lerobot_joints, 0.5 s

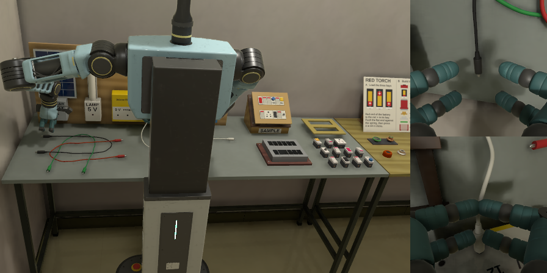R joints 33 -4 -47 69 36 -81 -47, 456 86 61, -1 34 -94, -1 94 34, 0, tips 19 -5 108, 19 6 108, -19 10 107, -19 -10 107. L joints 7 77 -36 93 61 -55 19, 409 501 48, 18 14 -97, -98 0 -18, 36, tips 19 26 111, 19 -26 111, -19 -26 111, -19 26 111. Torso joints 778. Base. Camera -1074 146 874, 85 -19 -49, -16 -98 10
{"right_j1.pos": 32.9, "right_j2.pos": -3.8, "right_j3.pos": -46.5, "right_j4.pos": 68.8, "right_j5.pos": 35.6, "right_j6.pos": -81.5, "right_j7.pos": -46.7, "right_grip.pos": 0, "right_thumb_x.pos": 18.6, "right_thumb_y.pos": -5.3, "right_thumb_z.pos": 108.3, "right_index_x.pos": 18.6, "right_index_y.pos": 6.2, "right_index_z.pos": 108.3, "right_middle_x.pos": -18.6, "right_middle_y.pos": 10.5, "right_middle_z.pos": 107.1, "right_ring_x.pos": -18.6, "right_ring_y.pos": -10.4, "right_ring_z.pos": 107.0, "left_j1.pos": 6.6, "left_j2.pos": 76.6, "left_j3.pos": -35.7, "left_j4.pos": 93.2, "left_j5.pos": 60.7, "left_j6.pos": -54.8, "left_j7.pos": 19.3, "left_grip.pos": 32, "left_thumb_x.pos": 18.6, "left_thumb_y.pos": 26.2, "left_thumb_z.pos": 110.8, "left_index_x.pos": 18.6, "left_index_y.pos": -26.1, "left_index_z.pos": 110.7, "left_middle_x.pos": -18.6, "left_middle_y.pos": -26.1, "left_middle_z.pos": 110.7, "left_ring_x.pos": -18.6, "left_ring_y.pos": 26.1, "left_ring_z.pos": 110.7, "t1.pos": 778.3, "forward.pos": 0.0, "left.pos": 0.0, "turn_left.pos": 0.0}

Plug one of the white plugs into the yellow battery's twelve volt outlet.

{"right_j1.pos": 35.3, "right_j2.pos": -5.3, "right_j3.pos": -45.7, "right_j4.pos": 64.2, "right_j5.pos": 36.4, "right_j6.pos": -80.5, "right_j7.pos": -48.5, "right_grip.pos": 0, "right_thumb_x.pos": 18.6, "right_thumb_y.pos": 4.7, "right_thumb_z.pos": 99.7, "right_index_x.pos": 18.6, "right_index_y.pos": -9.0, "right_index_z.pos": 94.2, "right_middle_x.pos": -18.6, "right_middle_y.pos": -4.0, "right_middle_z.pos": 95.4, "right_ring_x.pos": -18.6, "right_ring_y.pos": 4.1, "right_ring_z.pos": 95.4, "left_j1.pos": 6.9, "left_j2.pos": 76.2, "left_j3.pos": -35.7, "left_j4.pos": 92.9, "left_j5.pos": 60.7, "left_j6.pos": -55.2, "left_j7.pos": 19.0, "left_grip.pos": 33, "left_thumb_x.pos": 18.6, "left_thumb_y.pos": 26.6, "left_thumb_z.pos": 111.0, "left_index_x.pos": 18.6, "left_index_y.pos": -26.6, "left_index_z.pos": 110.8, "left_middle_x.pos": -18.6, "left_middle_y.pos": -26.6, "left_middle_z.pos": 110.9, "left_ring_x.pos": -18.6, "left_ring_y.pos": 26.6, "left_ring_z.pos": 110.8, "t1.pos": 778.3, "forward.pos": 0.0, "left.pos": 0.0, "turn_left.pos": 0.0}
